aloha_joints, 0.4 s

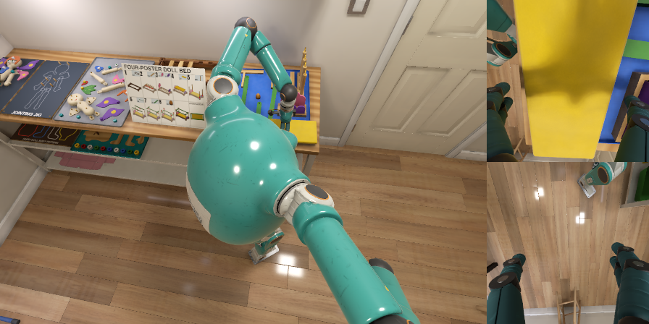R joints 64 133 -113 143 69 -36 -21, 112 -456 64, 1 1 -100, 64 77 1, 126, tips 0 -75 146, 12 74 147, -12 74 147. L joints 95 69 -110 130 -107 57 137, 324 215 40, 0 -1 -100, 60 80 0, 126, tips 0 91 136, 12 -89 137, -12 -88 137. Torso joints 474. Base. Camera -199 -364 1024, 22 46 -86, 85 -52 -5
[1.659, 1.196, -1.926, 2.271, -1.867, 0.988, 2.399, 1.00, 0.000, 0.091, 0.136, 0.012, -0.089, 0.137, -0.012, -0.088, 0.137, 1.124, 2.325, -1.970, 2.504, 1.202, -0.634, -0.374, 1.00, 0.000, -0.075, 0.146, 0.012, 0.074, 0.147, -0.012, 0.074, 0.147, 0.474, 0.000, 0.000, 0.000]

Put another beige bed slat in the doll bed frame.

[1.716, 1.226, -1.925, 2.298, -1.802, 1.005, 2.373, 1.00, 0.000, 0.092, 0.135, 0.012, -0.090, 0.136, -0.012, -0.090, 0.136, 1.124, 2.319, -1.973, 2.502, 1.198, -0.635, -0.369, 1.00, 0.000, -0.075, 0.146, 0.012, 0.074, 0.147, -0.012, 0.074, 0.147, 0.475, 0.000, 0.000, 0.000]
